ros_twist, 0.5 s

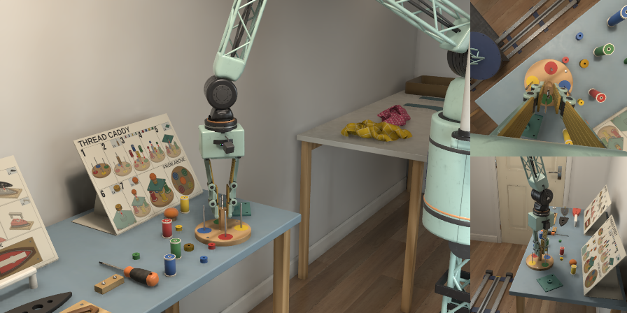R 551 530 81, 0 0 -100, 69 72 0, 23. Base. Camera -423 1753 713, 58 -76 -29, -80 -60 -1

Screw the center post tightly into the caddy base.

twist: {linear: {x: -0.001, y: -0.001, z: 0.000}, angular: {x: 0.00, y: 0.01, z: -1.57}}
gripper: {position: 0.000}
cmd_vel: {linear: {x: 0.000, y: 0.000}, angular: {z: 0.000}}
